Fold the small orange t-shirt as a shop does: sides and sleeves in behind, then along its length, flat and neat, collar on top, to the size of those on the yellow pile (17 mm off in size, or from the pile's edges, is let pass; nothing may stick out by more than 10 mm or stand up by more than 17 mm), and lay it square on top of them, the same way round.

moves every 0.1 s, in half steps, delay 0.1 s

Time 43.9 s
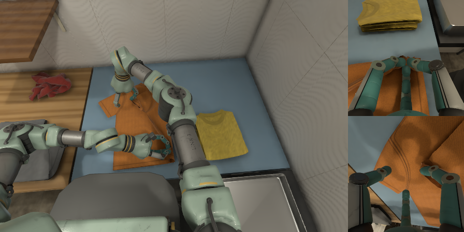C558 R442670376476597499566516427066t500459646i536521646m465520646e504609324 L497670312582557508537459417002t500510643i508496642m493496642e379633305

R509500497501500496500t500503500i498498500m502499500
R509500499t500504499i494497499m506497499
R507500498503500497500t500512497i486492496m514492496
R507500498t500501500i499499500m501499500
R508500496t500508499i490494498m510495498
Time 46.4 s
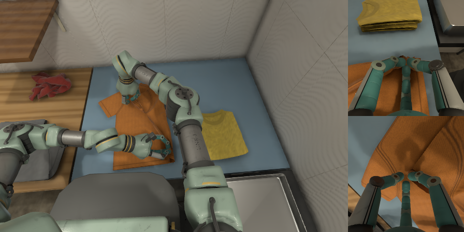C558 R449673377484599506567515427012t500487647i513507646m487507646e510610324 L497670312582557508537459417002t500510643i508496642m493496642e379633305

R509498499503500499500t500504500i497498500m503499500
R509498499503500497500t500502501i499499501m502499501
Rt500504498i493497497m507497497
Rt500517489i478487484m522487484
Rt500526481i467481470m532482470
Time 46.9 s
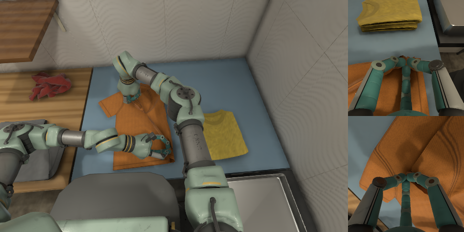C558 R451674377486599508567515427000t500493645i508504645m493503645e511610324 L497670312582557508537459417002t500510643i508496642m493496642e379633305

Rt500526482i467482470m532483470
Rt500524483
hold
Rm530482471
Rm528481472
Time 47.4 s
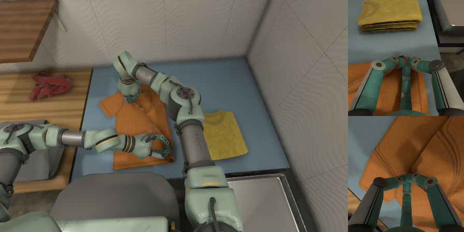C558 R451674377486599508567515427000t500495644i507502644m496504644e511610324 L497670312582557508537459417002t500510643i508496642m493496642e379633305

hold
Rt500499503i499501502m499498503
R499496496
Ri497500502m501498502
Rt500505500i495498500m505496499
Ri493498499m506496499
Rt500507499i492497498m506496498
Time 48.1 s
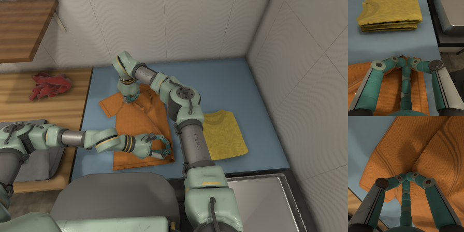C558 R450673377486599508567515427000t500493648i508503649m494504649e511610324 L497670312582557508537459417002t500510643i508496642m493496642e379633305

Rt500513493i483491490m516490490
Rt500524484i469483476m530482475
Rt500533474i460477459m540476459
Rt500532475i461478460
Rt500531476m538476460
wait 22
R501494496
R501490496
R501484496501500498500
R503482497t500530477i462478461m537476461
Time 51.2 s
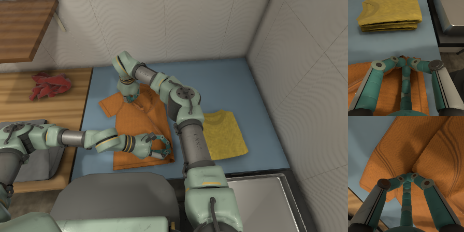C558 R450673377486599508567515427000t500496647i506503648m496505648e511610325 L497670312582557508537459417002t500510643i508496642m493496642e379633305

R503480497t500518486i473485475m525483475
R503480497501500498500t500491498i499500493m499498493
R503480497t500479500i519511498m479510498
R503480497501500496500t500475500i521513500m477512500
R503482497t500480501
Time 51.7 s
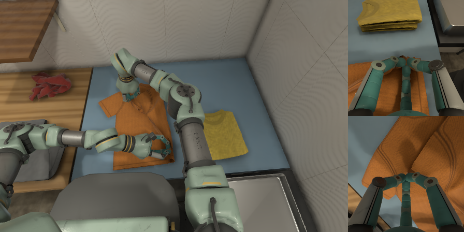C558 R451670377487599508567515427015t500483646i513507645m488507645e511607325 L497670312582557508537459417002t500510643i508496642m493496642e379633305

R505482497501500496500
R505484497
R505484497501502496500
R506486495
R506486495
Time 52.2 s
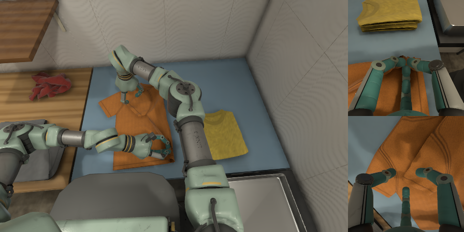C558 R451667377490599509567513427047t500468646i527515647m473516647e511605325 L497670312582557508537459417002t500510643i508496642m493496642e379633305

R506488495501500498500
R507488498
R507490498501500498500
R507492498501500498500
hold
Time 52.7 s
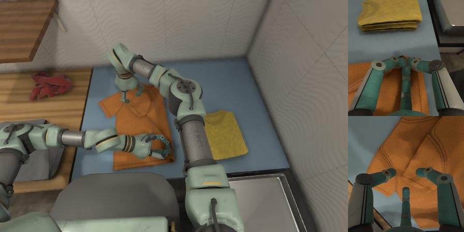C558 R452665377491599509567513427047t500468646i528515647m472516647e511603326 L497670312582557508537459417002t500510643i508496642m493496642e379633305

R505494497503500499500
hold
hold
hold
hold
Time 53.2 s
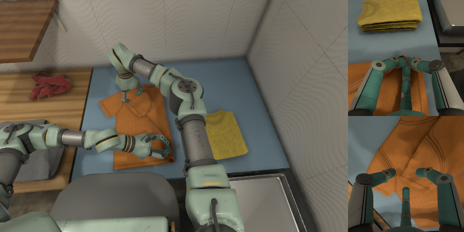C558 R453664377492599510567513427047t500468646i528515647m472516647e512603326 L497670312582557508537459417002t500510643i508496642m493496642e379633305

L499496497501500496500
L499494497501500492500
L496494499502500486500
L496492499502500482500
L494492498502500480500
L494492498502500480500
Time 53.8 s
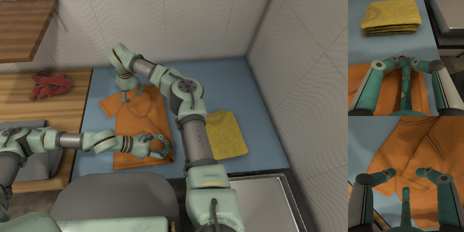C558 R453664377492599510567513427047t500468646i528515647m472516647e512603326 L496669312586549509533457416002t500510643i508496642m493496642e376636301

L495492496503500478500
L494492498503500478500
L495492496503500478500
L494490498502500480500
L494492498502500482500
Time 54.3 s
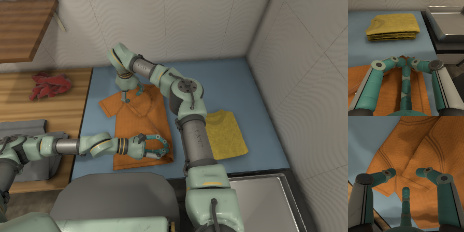C558 R453664377492599510567513427047t500468646i528515647m472516647e512603326 L495667312593536510526454415002t500510643i508496642m493496642e371641296

L496492499500500485500i474515478
L497494497t500487492i482510486m518510487
L497494497t500503500i499500499m500499499
L495494496501500498500t500514503i513492504m487492504
L495494496t500516504i516490505m484490505
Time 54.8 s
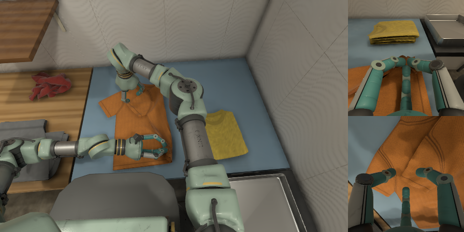C558 R453664377492599510567513427047t500468646i528515647m472516647e512603326 L494666312595529510523452415008t500514643i510495643m490495642e369641294

L495494496t500514503i516491504m484490504
L497494497t500506502i507496502m493495502
L497494497t500501500i502499500m498499500
L497494497
L495494496m501501500
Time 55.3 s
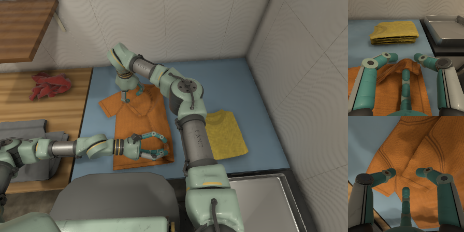C558 R453664377492599510567513427047t500468646i528515647m472516647e512603326 L492666312595529510523452415037t500527647i523487647m477487646e368640294

L495494496t500504500i503498500m497498500
L489494496501500504500t500507500i506497500m495497500
L482494496499500508500i505497500
L473494498498500512500
L470492497498500514500
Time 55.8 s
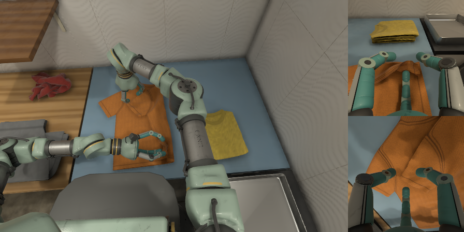C558 R453664377492599510567513427047t500468646i528515647m472516647e512603326 L489665312594532510525453415049t500533646i528484647m472484646e365637294

L463492499499500516500
L461492498499500516500
L457492497498500518500
L457492497498500520500
L457490497498500520500
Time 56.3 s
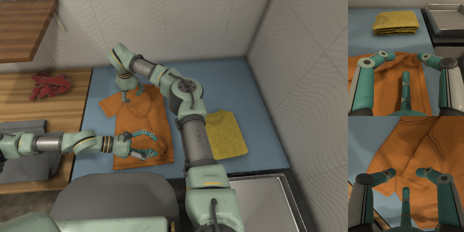C558 R453664377492599510567513427047t500468646i528515647m472516647e512603326 L481664312590543509530455416050t500533646i528484647m472484647e360628295

L458490499498500518500e477434512
L461492498498500518500e481442509
L463492499499500516500e483444507
L468494496500500515500
L474494496500500513500
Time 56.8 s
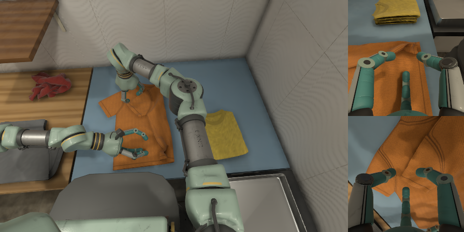C558 R453664377492599510567513427047t500468646i528515647m472516647e512603326 L472663312584554509536458417050t500533646i528484647m472484647e355618296

L484496497
hold
L499498497499502502500
hold
hold
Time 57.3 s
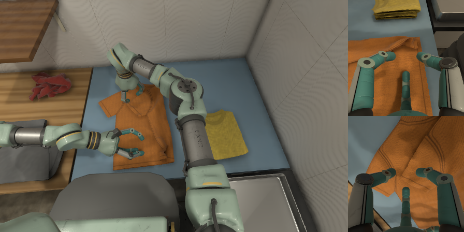C558 R453664377492599510567513427047t500468646i528515647m472516647e512603326 L469663312582557509537459416050t500533646i528484647m472484647e354614296

hold
hold
R508498496498496499500t500492500i507505500m493504500 L499494502499496504500t500498499i497502499m503502499
R512496495499490497500t500483500i515509500m485508500 L494492506495492509500t500494499i492504498m507504498
R518496497499486497500t500476500i521512500m479512500 L486488512494490513500t500499500i498501500m502501500
R518496495501482498500t500481500i517510500m483510500 L483488515493488517500i502499501m498499501
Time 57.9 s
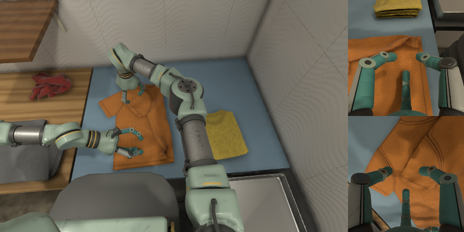C558 R454664377492599509570512430077t500453647i540523647m460523647e513603326 L468662313579560510541459418040t500529646i524486646m476486645e354613296

R520496496501480498500 L479488519492488518500i504498501
R522496497499478497500 L479488521491486520500
R522496497499478497500 L476488522489484522500
R524496497499476497500 L476488524488482524500
R523498495499474497500 L475490526488482524500
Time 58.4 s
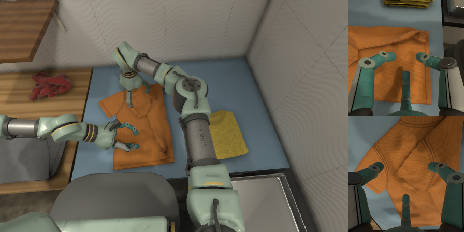C558 R458664377493599507580510441099t500442647i550529647m450529647e516602326 L463661318569571513554460426047t500532646i527484647m473484647e354606298

R525498495499474497500 L476490528490482526500
R525500495499472497500 L476492530490482526500
R524498497499472496500 L475492532487482527500
R522498497499470496500 L475496532487480527500
R520498496497470495500 L475496534487480527500
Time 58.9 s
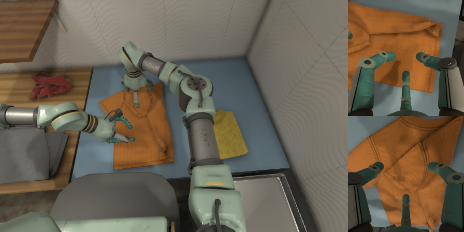C558 R463664376494600505591508458099t500442647i550529647m450529647e519601326 L457660325553584514570466437047t500532646i528484647m473484647e358597302

R520500496497470497500 L476500534487480527500
R520502496497472497500 L478500535487480527500
R520502498499472497500 L480502536487480527500
R518504497499472496500 L481504534489480528500
R516504497499472496500 L481506534489480528500
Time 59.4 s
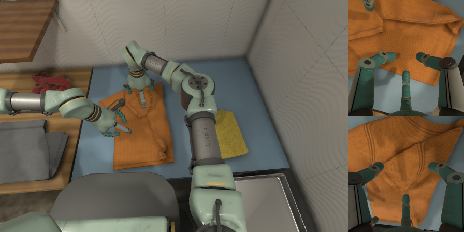C558 R466665376496600503597505478099t500442647i550529647m450529647e520600327 L451661332534593512584475451047t500532646i528484647m473484647e365590307

R516504497499472496500 L481508534490480526500
R514502496499472497500 L483508534488482525500
R513504498499474497500 L485510533488482524500
R511504497499476497500 L488510532488484524500
R509504497499478497500 L488510530491484522500
